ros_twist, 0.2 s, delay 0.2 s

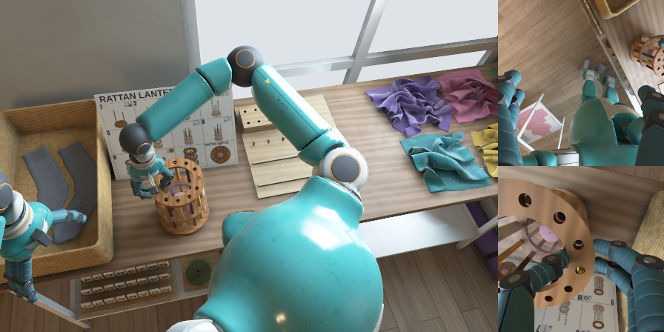R 431 -2 218, -1 0 -100, 44 90 -1, 20, tips 0 -18 145, 12 19 146, -12 19 146. L 327 274 496, 0 -1 -100, 27 -96 1, 126, tips 0 75 145, 12 -74 147, -12 -74 147. Base. Camera -57 245 1162, 30 -42 -85, -78 -63 4

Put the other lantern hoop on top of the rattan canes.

right_twist: {linear: {x: 0.001, y: 0.001, z: -0.028}, angular: {x: 0.00, y: 0.00, z: 0.00}}
right_gripper: {position: 0.006}
right_thumb: {thumb_x: 0.000, thumb_y: 0.000, thumb_z: 0.000}
right_index: {index_x: 0.000, index_y: 0.000, index_z: 0.000}
right_middle: {middle_x: 0.000, middle_y: 0.000, middle_z: 0.000}
left_twist: {linear: {x: 0.000, y: 0.000, z: 0.000}, angular: {x: 0.00, y: 0.00, z: 0.00}}
left_gripper: {position: 0.126}
left_thumb: {thumb_x: 0.000, thumb_y: 0.000, thumb_z: 0.000}
left_index: {index_x: 0.000, index_y: 0.000, index_z: 0.000}
left_middle: {middle_x: 0.000, middle_y: 0.000, middle_z: 0.000}
cmd_vel: {linear: {x: 0.000, y: 0.000}, angular: {z: 0.00}}
